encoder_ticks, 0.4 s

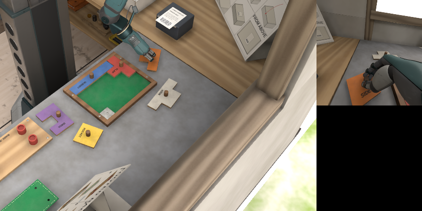R joints -23 83 118 -68 47, 422 191 30, 10 52 -85, 97 -23 -2, 10, tips 15 32 124, 24 56 126, 7 57 126. Torso joints 878. Base. Camera 1254 -688 1311, -39 45 -80, 69 72 7
1788,2995,3393,1277,2588,10,15,32,124,24,56,126,7,57,126,878,0,0,2048

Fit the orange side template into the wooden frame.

1787,2996,3391,1278,2587,21,15,26,125,24,62,126,7,64,126,878,0,0,2048
